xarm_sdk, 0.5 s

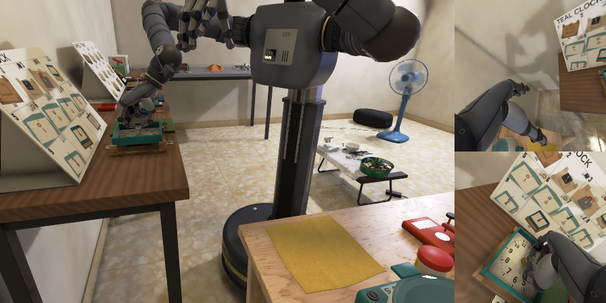R 593 -147 913, 0 0 -100, 90 -44 0, 4, tips 17 33 107, 18 59 108, 7 45 63, -10 42 56, -22 42 51. L 591 156 1153, 0 0 -100, -100 0 0, 96, tips 15 12 123, 21 -106 124, 4 -106 125, -13 -107 122, -28 -104 102. Base. Camera 946 544 1166, -67 -63 -40, -69 72 2
right.set_servo_cartesian([593.4, -146.7, 912.6, 179.8, 0.0, 64.0])
right.set_gripper_position(38)
right.move_thumb(17.5, 32.8, 106.6)
right.move_index(18.1, 59.3, 108.4)
right.move_middle(6.6, 44.9, 62.6)
right.move_ring(-10.1, 42.5, 56.2)
right.move_little(-22.1, 42.1, 51.1)
left.set_servo_cartesian([590.5, 155.7, 1152.9, 180.0, 0.0, -90.0])
left.set_gripper_position(850)
left.move_thumb(15.0, 12.0, 123.1)
left.move_index(21.1, -105.6, 124.2)
left.move_middle(4.0, -106.2, 125.3)
left.move_ring(-12.6, -106.9, 121.5)
left.move_little(-28.2, -104.4, 102.2)
base.move(0.0, 0.0, 0.0)

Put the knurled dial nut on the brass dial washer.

right.set_servo_cartesian([593.3, -147.1, 895.2, 179.8, 0.0, 64.1])
right.set_gripper_position(0)
right.move_thumb(18.0, 39.7, 103.3)
right.move_index(19.4, 52.4, 105.0)
right.move_middle(6.6, 44.9, 62.5)
right.move_ring(-10.5, 41.9, 56.9)
right.move_little(-21.8, 42.1, 50.9)
left.set_servo_cartesian([590.6, 155.5, 1152.8, 180.0, 0.0, -90.0])
